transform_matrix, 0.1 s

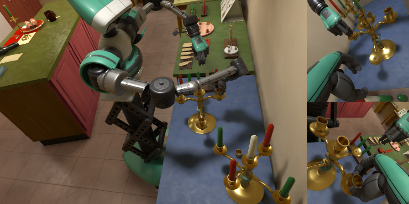R 509 -62 252, 0 -1 -100, -62 79 0, 24, tips 15 26 125, 24 65 126, 7 66 125, -10 40 65, -21 39 59. L 398 167 274, 0 1 -100, -50 87 1, 42, tips 16 -18 124, 23 -75 125, 6 -75 125, -10 -40 66, -21 -39 60. Base. Camera 503 -861 1022, -29 65 -70, 96 20 -22
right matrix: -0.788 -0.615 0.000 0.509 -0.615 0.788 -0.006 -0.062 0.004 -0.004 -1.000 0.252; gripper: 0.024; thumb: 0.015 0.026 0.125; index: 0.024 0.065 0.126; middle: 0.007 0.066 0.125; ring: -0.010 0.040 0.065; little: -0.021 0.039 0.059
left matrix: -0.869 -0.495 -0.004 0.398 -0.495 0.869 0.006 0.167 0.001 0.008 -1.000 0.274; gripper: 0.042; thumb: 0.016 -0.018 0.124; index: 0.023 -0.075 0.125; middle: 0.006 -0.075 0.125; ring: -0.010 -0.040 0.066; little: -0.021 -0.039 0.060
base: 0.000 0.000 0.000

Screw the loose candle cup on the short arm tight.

right matrix: -0.982 -0.191 -0.001 0.508 -0.191 0.982 0.003 -0.063 0.001 0.003 -1.000 0.252; gripper: 0.008; thumb: 0.016 0.044 0.120; index: 0.022 0.058 0.124; middle: 0.006 0.059 0.122; ring: -0.010 0.040 0.063; little: -0.020 0.039 0.057
left matrix: -0.869 -0.494 -0.004 0.398 -0.494 0.869 0.009 0.166 -0.001 0.009 -1.000 0.274; index: 0.023 -0.076 0.125; ring: -0.010 -0.041 0.065
